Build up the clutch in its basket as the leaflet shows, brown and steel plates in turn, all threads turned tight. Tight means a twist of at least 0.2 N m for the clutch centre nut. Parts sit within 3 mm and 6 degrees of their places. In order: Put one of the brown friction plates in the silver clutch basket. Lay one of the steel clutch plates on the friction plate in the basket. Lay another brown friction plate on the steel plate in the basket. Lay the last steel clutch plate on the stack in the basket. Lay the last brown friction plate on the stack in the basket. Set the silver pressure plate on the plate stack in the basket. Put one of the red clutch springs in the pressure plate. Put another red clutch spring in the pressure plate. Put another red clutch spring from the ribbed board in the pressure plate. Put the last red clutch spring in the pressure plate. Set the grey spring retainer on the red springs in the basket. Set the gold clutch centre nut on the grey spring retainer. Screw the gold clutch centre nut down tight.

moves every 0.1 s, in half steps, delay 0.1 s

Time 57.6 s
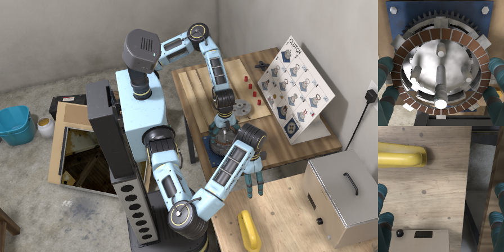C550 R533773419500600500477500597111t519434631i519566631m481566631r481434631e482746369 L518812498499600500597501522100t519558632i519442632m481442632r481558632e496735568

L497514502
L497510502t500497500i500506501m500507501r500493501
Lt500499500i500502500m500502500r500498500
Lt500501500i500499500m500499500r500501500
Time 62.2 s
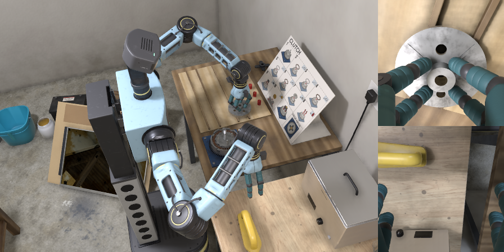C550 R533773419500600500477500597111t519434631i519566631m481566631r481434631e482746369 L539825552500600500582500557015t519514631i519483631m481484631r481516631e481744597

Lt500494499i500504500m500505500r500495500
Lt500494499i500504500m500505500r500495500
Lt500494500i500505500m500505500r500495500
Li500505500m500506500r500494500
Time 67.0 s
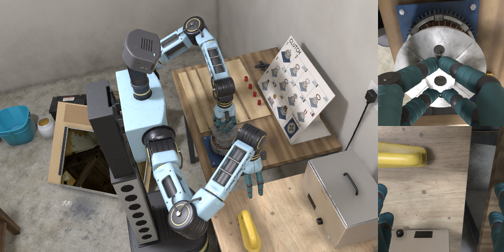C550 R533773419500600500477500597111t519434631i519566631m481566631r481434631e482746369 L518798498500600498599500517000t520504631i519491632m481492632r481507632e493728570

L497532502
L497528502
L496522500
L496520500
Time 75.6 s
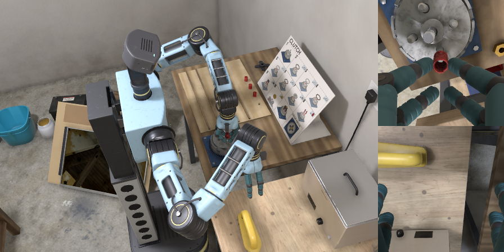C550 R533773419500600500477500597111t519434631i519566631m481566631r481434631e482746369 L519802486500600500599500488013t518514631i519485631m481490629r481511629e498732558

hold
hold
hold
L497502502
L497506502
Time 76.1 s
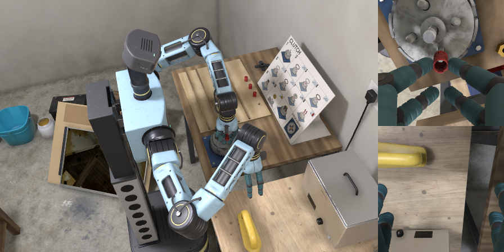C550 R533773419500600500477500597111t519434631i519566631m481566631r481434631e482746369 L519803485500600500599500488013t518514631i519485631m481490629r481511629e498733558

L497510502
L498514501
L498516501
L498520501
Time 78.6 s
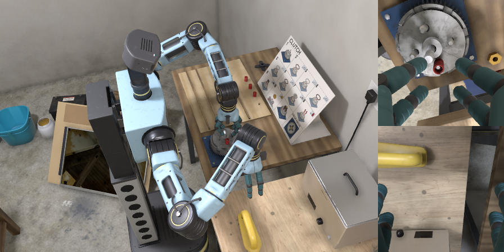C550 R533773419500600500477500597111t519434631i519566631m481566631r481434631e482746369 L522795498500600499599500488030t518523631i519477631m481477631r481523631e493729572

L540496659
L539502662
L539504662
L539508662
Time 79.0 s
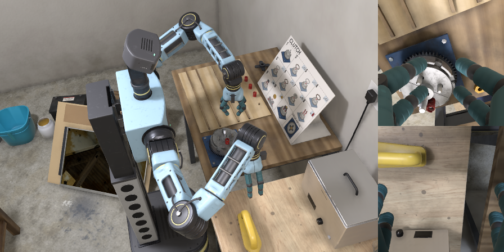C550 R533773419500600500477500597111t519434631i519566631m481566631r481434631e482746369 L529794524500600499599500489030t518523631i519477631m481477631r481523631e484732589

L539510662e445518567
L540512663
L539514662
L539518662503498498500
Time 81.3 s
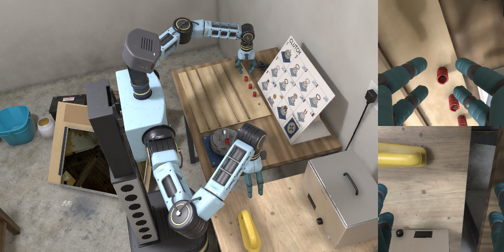C550 R533773419500600500477500597111t519434631i519566631m481566631r481434631e482746369 L551818609500600500600500490030t518523631i519477631m481477631r481523631e476749602

hold
hold
hold
L500514500500504500500
L503528501500506500500
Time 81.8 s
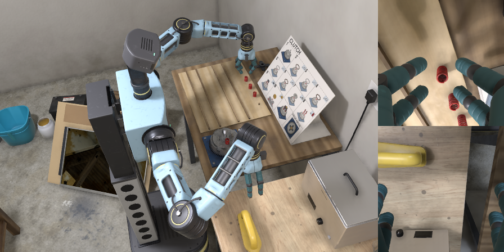C550 R533773419500600500477500597111t519434631i519566631m481566631r481434631e482746369 L551818608500600500599500490030t518523631i519477631m481477631r481523631e476749602

L502538499498506501500
L502538499500504500500t500494500i500506500m500506500r500494500
L499532498t500498499i500503499m500503499r500497499
L498524501t500497499i500506498m500506498r500494498
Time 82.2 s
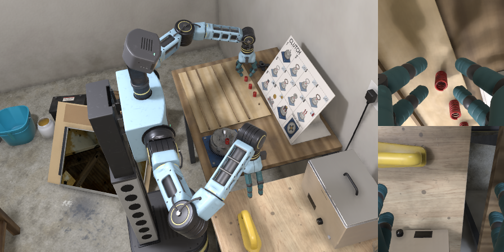C550 R533773419500600500477500597111t519434631i519566631m481566631r481434631e482746369 L552823608500600500599500487027t518522631i519478631m481478631r481522631e477752601

Lt500495500i500505500m500505500r500495500
Lt500497501m500503501r500497501
L497500499t500497501i500503501m500503501r500497501
L497500499t500496500i500504500m500504500r500496500
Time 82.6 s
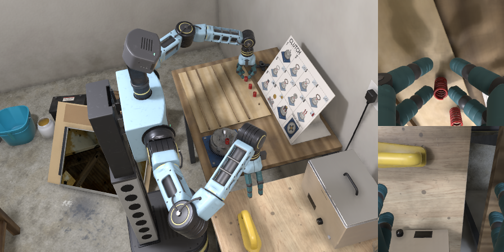C550 R533773419500600500477500597111t519434631i519566631m481566631r481434631e482746369 L552826608500600500599500487016t518516631i519485631m481484631r481516631e478753601

Lt500497499i500503499m500504499r500496499
Li500503498m500504498r500496498
hold
hold
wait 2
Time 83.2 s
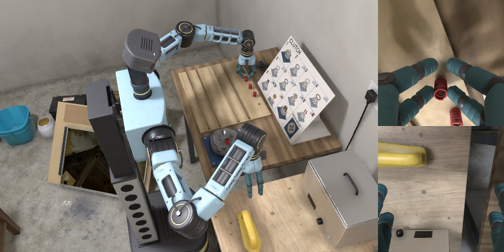C550 R533773419500600500477500597111t519434631i519566631m481566631r481434631e482746369 L552826608500600500599500487008t518513630i519489629m481485631r481515631e478753601

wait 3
L497484499
L496468498
L492446486
L485432469
L475426440
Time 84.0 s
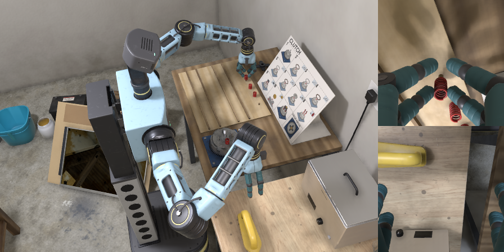C550 R533773419500600500477500597111t519434631i519566631m481566631r481434631e482746369 L552821607500600500599500487008t518513630i519489629m481485631r481515631e476750603

L465430413
L455440387498500501500
L449450369
L446460360e489470502
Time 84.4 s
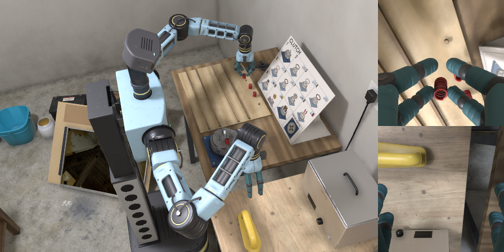C550 R533773419500600500477500597111t519434631i519566631m481566631r481434631e482746369 L547811595501600500599499487008t518513630i519489629m481485631r481515631e471745605

L443468356e499468494
L442476354498498501500e510472486
L441482353
L441486353
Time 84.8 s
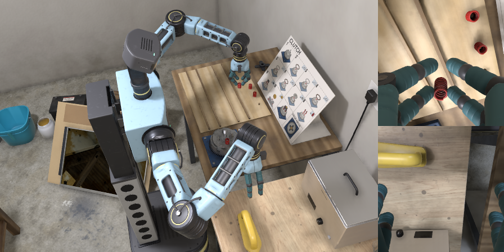C550 R533773419500600500477500597111t519434631i519566631m481566631r481434631e482746369 L538804569501600501599499487008t518513630i519489629m481485631r481515631e471739604

L441488353
L441492353
L443494352
L442496354497498502500
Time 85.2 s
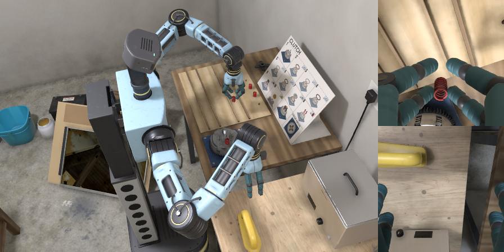C550 R533773419500600500477500597111t519434631i519566631m481566631r481434631e482746369 L530803547501600501599499488008t518513630i519489629m481485631r481515631e475737600

L444496358e557480429
L448498372
L454500388
L463502410498500501500
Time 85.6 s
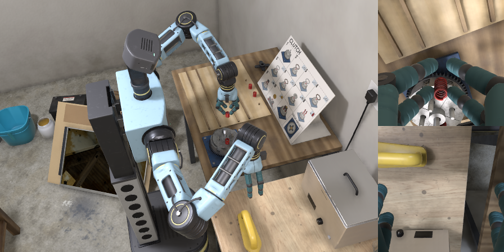C550 R533773419500600500477500597111t519434631i519566631m481566631r481434631e482746369 L521802521501600500599499489008t518513630i519489629m481485631r481515631e486733587

L471504431
L481504458
hold
hold
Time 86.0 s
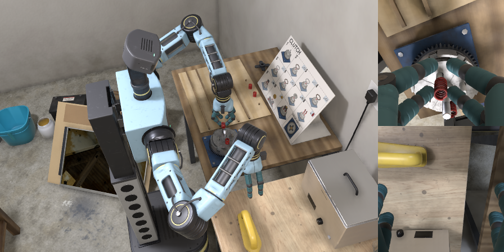C550 R533773419500600500477500597111t519434631i519566631m481566631r481434631e482746369 L517803510500600500599500488008t518513630i519489629m481485631r481515631e490732580

hold
hold
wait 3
L498498504
hold
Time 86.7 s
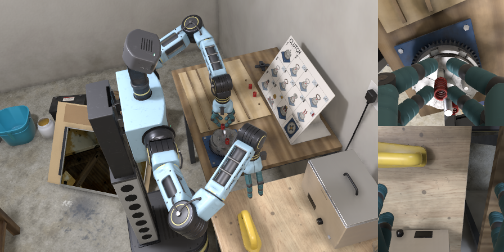C550 R533773419500600500477500597111t519434631i519566631m481566631r481434631e482746369 L516803510500600500599500488008t518513630i519489629m481485631r481515631e490732581

hold
hold
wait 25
L497504502
L496508500
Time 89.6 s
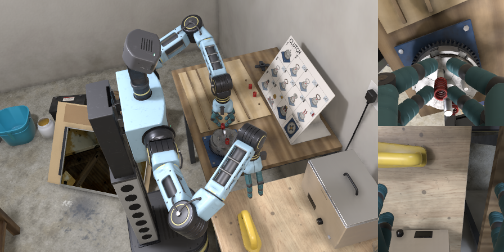C550 R533773419500600500477500597111t519434631i519566631m481566631r481434631e482746369 L516803510500600500599500488008t518513630i519489629m481485631r481515631e490732581

L496512500
L497514502
L497518502
L498520501
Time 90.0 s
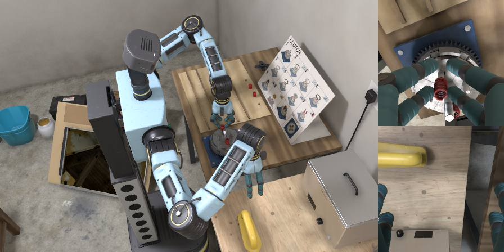C550 R533773419500600500477500597111t519434631i519566631m481566631r481434631e482746369 L516805510500600500599500488008t518513630i519489629m481485631r481515631e490733581

L498522501
L498520501
L497516502
L497510502
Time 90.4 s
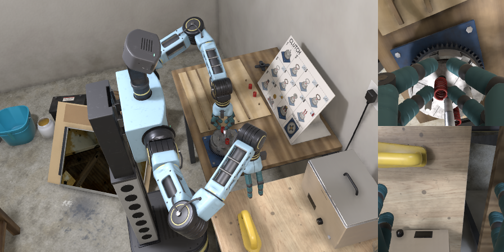C550 R533773419500600500477500597111t519434631i519566631m481566631r481434631e482746369 L516809510500600500599500488008t518513630i519489629m481485631r481515631e491735580

Lt500502500i500497501m500501499r500499499
Lt500506500i500492501m500496500r500504500
L498500501t500508501i500490502m500494501r500507501
Lm500494501
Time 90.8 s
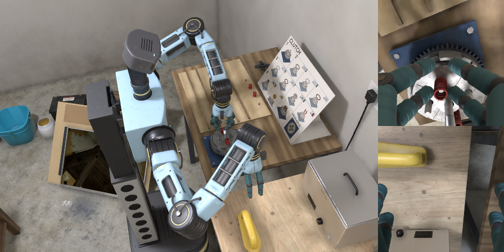C550 R533773419500600500477500597111t519434631i519566631m481566631r481434631e482746369 L516809510500600500599500488019t518518631i519483630m481482631r481518631e491735580

Li500495501
Lr500502500
Lt500501500
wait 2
L505486516t500501500i500498500m500499500r500501500
L518476533
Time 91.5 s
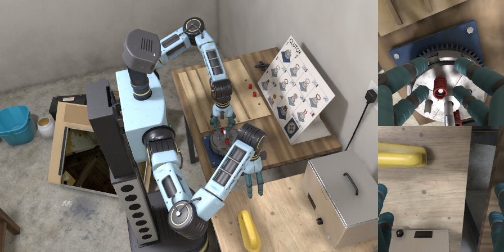C550 R533773419500600500477500597111t519434631i519566631m481566631r481434631e482746369 L516809510500600500599500488028t518522631i519478631m481478631r481522631e491735581

L535476560500506500500i500499500
L552486583500514500500
L564494604500526500500
L571500614500536500500
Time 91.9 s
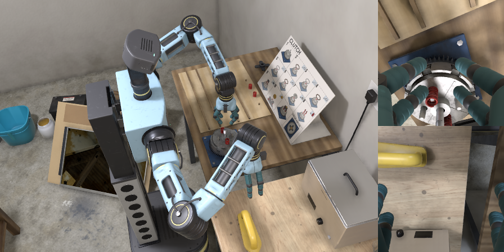C550 R533773419500600500477500597111t519434631i519566631m481566631r481434631e482746369 L523806520500600499599500484030t518523631i519477631m481477631r481523631e487736588

L573502622502546499500
L575506625502550499500e474518537
L577510627502552499500e481514526
L577512627501552497500e488518519
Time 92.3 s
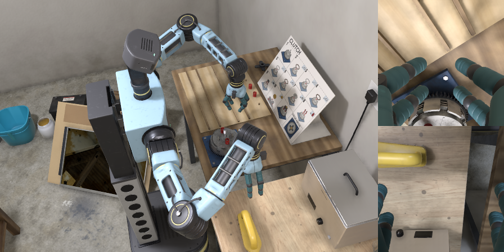C550 R533773419500600500477500597111t519434631i519566631m481566631r481434631e482746369 L535807540499600499591500459030t518523631i519477631m481477631r481523631e482739595

L576518622501550497500
L574524619501544497500
L566530605503536498500
L553536589503526498500
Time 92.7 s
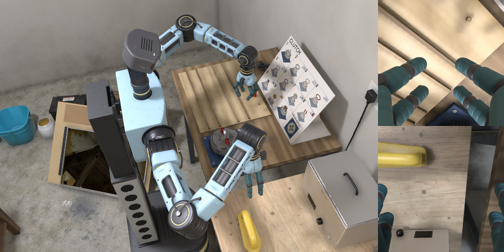C550 R533773419500600500477500597111t519434631i519566631m481566631r481434631e482746369 L548810560499600499577500436030t518523631i519477631m481477631r481523631e482744596

L537540564
L525542541
L513530520501502497500
L504516510
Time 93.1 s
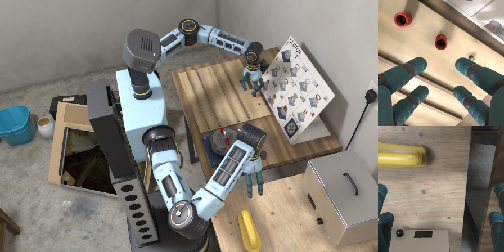C550 R533773419500600500477500597111t519434631i519566631m481566631r481434631e482747369 L555817571499600500571500430030t518523631i519477631m481477631r481523631e484748595

hold
hold
hold
L499512503500518500500
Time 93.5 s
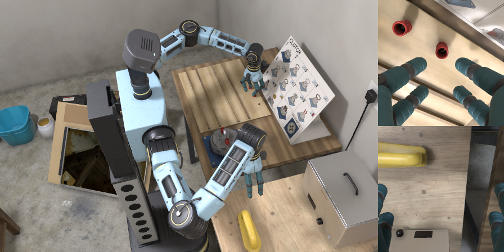C550 R533773419500600500477500597111t519434631i519566631m481566631r481434631e482746369 L555818571500600500571500429030t518523631i519477631m481477631r481523631e484748595

L499526506500532500500
L499536506500532500500
L498538504500522500500t500494500i500506500m500506500r500494500
L497532502t500489500i500511500r500489500
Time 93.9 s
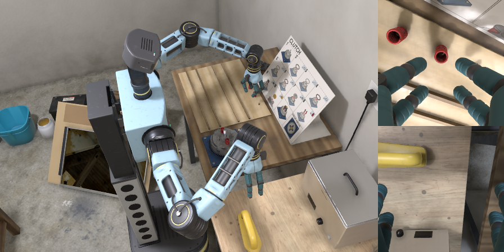C550 R533773419500600500477500597111t519434631i519566631m481566631r481434631e482746369 L556821572500600500561500421030t518523631i519477631m481477631r481523631e484750595

L498524501t500495500i500505500m500506500r500495500
L497514499t500495500i500505500m500506500r500494500
Lt500498499i500502499m500501499r500498499
L498502501t500496498i500506498m500504498r500494498
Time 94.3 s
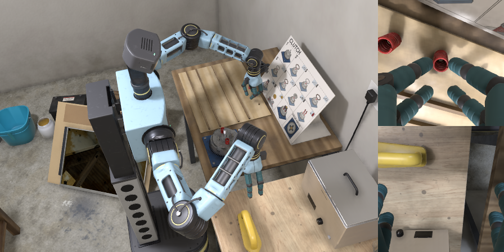C550 R533773419500600500477500597111t519434631i519566631m481566631r481434631e482746369 L555826572500600500557500418015t518515631i519484631m481485631r481514631e484752594

Lr500496498
Lt500496499i500506498m500503499r500496499
hold
Lr500499500
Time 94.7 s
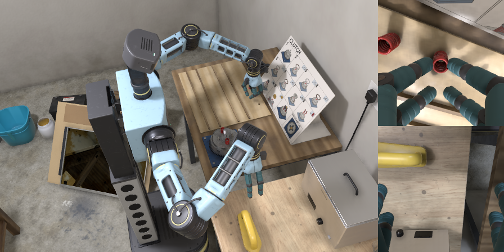C550 R533773419500600500477500597111t519434631i519566631m481566631r481434631e482746369 L556826572500600500557500418014t518514631i519485631m481487630r481510630e485752594

hold
hold
L496484500
L496468500
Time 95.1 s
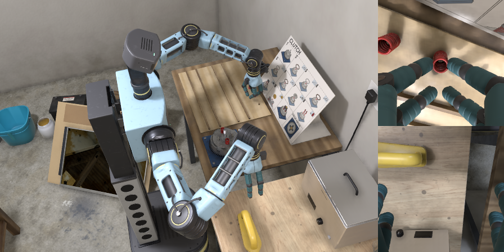C550 R533773419500600500477500597111t519434631i519566631m481566631r481434631e482746369 L555826572500600500557500418013t518514631i519485631m481488630r481509630e484752594

L494444494
L488428484
L475414464
L460408443
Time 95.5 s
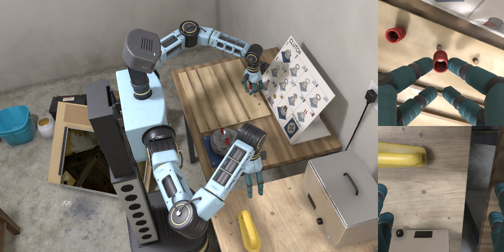C550 R533773419500600500477500597111t519434631i519566631m481566631r481434631e482746369 L554815569500600500557500418013t518514631i519485631m481488630r481509630e483747596

L444412417e486448504
L432422399500502500500e492452498
L424438385
L419450378
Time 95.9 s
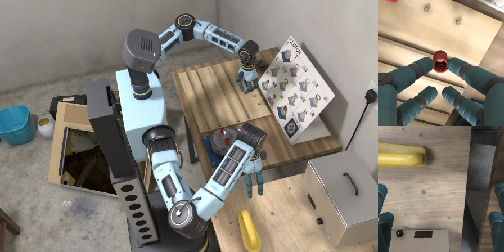C550 R533773419500600500477500597111t519434631i519566631m481566631r481434631e482746369 L544802554501600500557500418013t518514631i519485631m481488630r481509630e480739596

L417462375499502503500
L415470371
L412478371
L412484371498502501500
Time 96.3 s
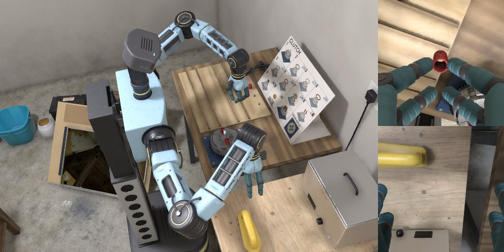C550 R533773419500600500477500597111t519434631i519566631m481566631r481434631e482746369 L531796533501600501556500417013t518514631i519485631m481488630r481509630e483735592

L412488371e534474441
L413490368498502501500e537470427
L415496371
L417502378
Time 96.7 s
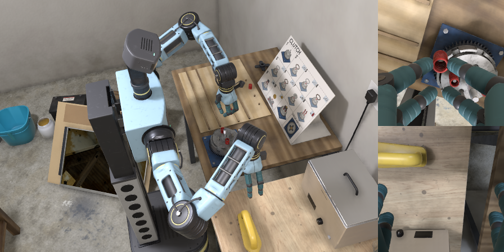C550 R533773419500600500477500597111t519434631i519566631m481566631r481434631e482746369 L518795511501600501555500417013t518514631i519485631m481488629r481509630e489730581

L426514393
L438530411
L457542439
L473546465
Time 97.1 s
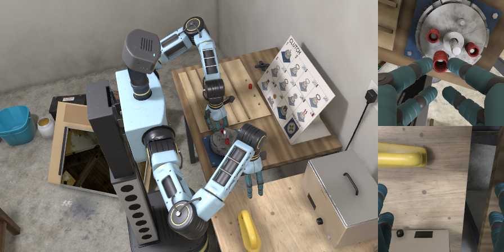C550 R533773419500600500477500597111t519434631i519566631m481566631r481434631e482746369 L508797496501600501555501417013t518514631i519485631m481488629r481509630e493729571

L486534485
L492520495
hold
hold
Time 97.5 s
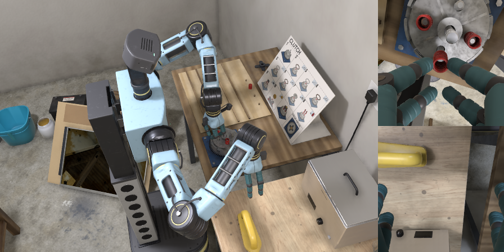C550 R533773419500600500477500597111t519434631i519566631m481566631r481434631e482746369 L506803493500600500555500417013t518514631i519485631m481488629r481509630e495731567

hold
L498502501
L499504503
L498508504
L497512502
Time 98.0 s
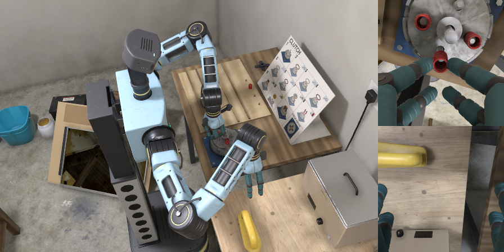C550 R533773419500600500477500597111t519434631i519566631m481566631r481434631e482746369 L506804493500600500555500417013t518514631i519485631m481488629r481509630e496732567

L497518502
L498520501
L498520501
L498518501
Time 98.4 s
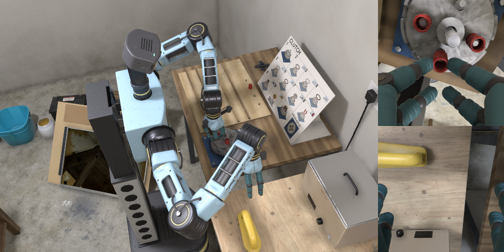C550 R533773419500600500477500597111t519434631i519566631m481566631r481434631e482746369 L506807493500600500555500417013t518514631i519485631m481488629r481509630e496733567

L497516502
L497512502t500497499i500504499
Lt500499500i500501500
Lt500501500i500499500m500499500r500501500
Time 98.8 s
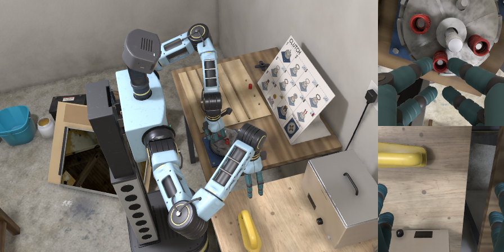C550 R533773419500600500477500597111t519434631i519566631m481566631r481434631e482746369 L506809493500600500555500417014t518514631i519484631m481488629r481509630e497734566

Lt500503500i500497500m500496500r500504500
Lt500505500i500495500m500494500r500506500
Lt500507500i500493500m500493501r500510501
Lt500505500i500496500m500494501
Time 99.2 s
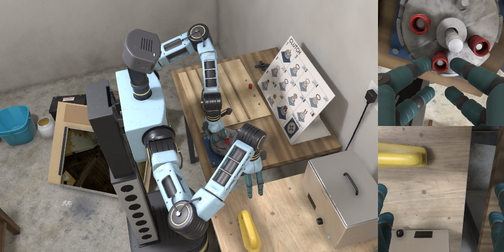C550 R533773419500600500477500597111t519434631i519566631m481566631r481434631e482746369 L506809493500600500555500417024t518519631i519479631m481483630r481515630e497734566

Li500499500m500495501r500506501
Lr500504501
hold
hold
L499472506t500501500i500499500m500498501r500502500
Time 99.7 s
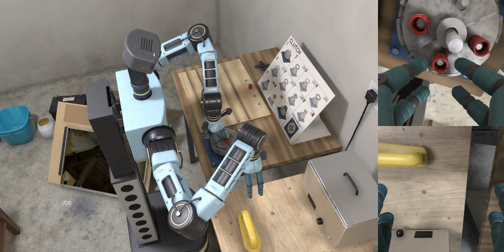C550 R533773419500600500477500597111t519434631i519566631m481566631r481434631e482746369 L506809493500600500555500417028t518522631i519478631m481479631r481521631e497734566

L504444514
L518420541m500499500
L533414569
L552428602
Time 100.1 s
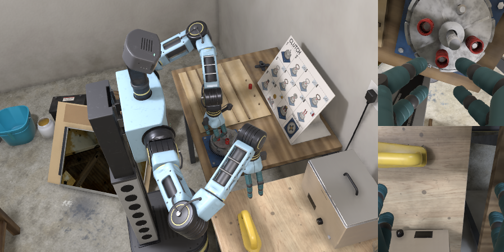C550 R533773419500600500477500597111t519434631i519566631m481566631r481434631e482746369 L507802495500600500555500417030t518523631i519477631m481477631r481523631e495731569

L566450624
L574472638
L575488644
L575498647e453516569
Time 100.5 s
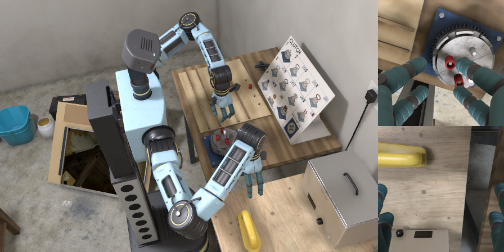C550 R533773419500600500477500597111t519434631i519566631m481566631r481434631e482746369 L519792517500600499555499417030t518523631i519477631m481477631r481523631e485731588

L575504647503498501500
L576508648
L576512648502498499500
L578518647
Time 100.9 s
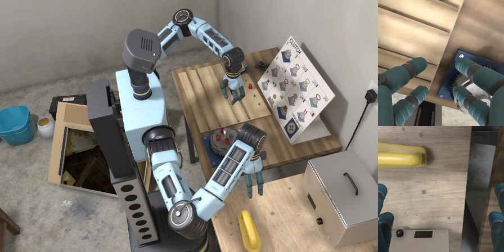C550 R533773419500600500477500597111t519434631i519566631m481566631r481434631e482746369 L532793540499600499556500417030t518523631i519477631m481477631r481523631e478735597

L576524648502498499500
L576530648
L574538645
L573548640
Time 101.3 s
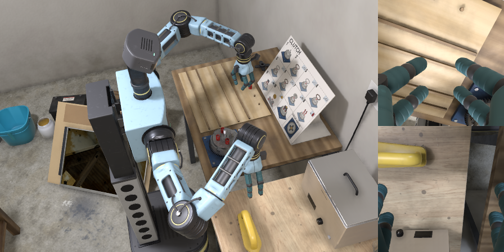C550 R533773419500600500477500597111t519434631i519566631m481566631r481434631e482746369 L545796565499600499557500418030t518523631i519477631m481477631r481523631e477740600

L568562632
L558576612
L544586590
L528582560
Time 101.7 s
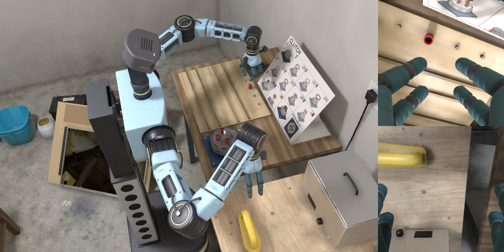C550 R533773419500600500477500597111t519434631i519566631m481566631r481434631e482747369 L555805583499600499557500418030t518523631i519477631m481477631r481523631e480745598

L515572535
L507548515
hold
hold
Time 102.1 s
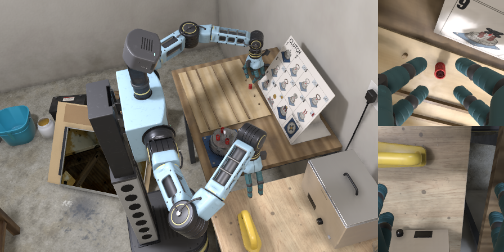C550 R533773419500600500477500597111t519434631i519566631m481566631r481434631e482747369 L559817591499600499557500418030t518523631i519477631m481477631r481523631e483751595

hold
L497500502500498500500
hold
hold
